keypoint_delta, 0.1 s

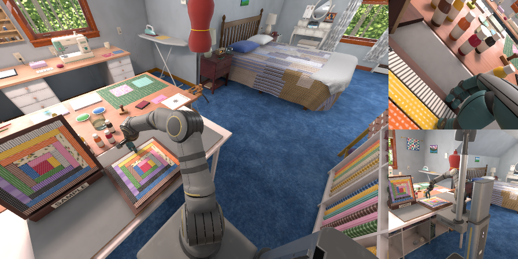R -324 627 489, 16 97 -16, -71 22 67, 26, tips 12 20 104, 20 59 105, 5 58 105. Base. Camera 669, 0 70 72, 100 0 0

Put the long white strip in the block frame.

R505481499503500498496501504t500500500i500501501m500501500 B500500500
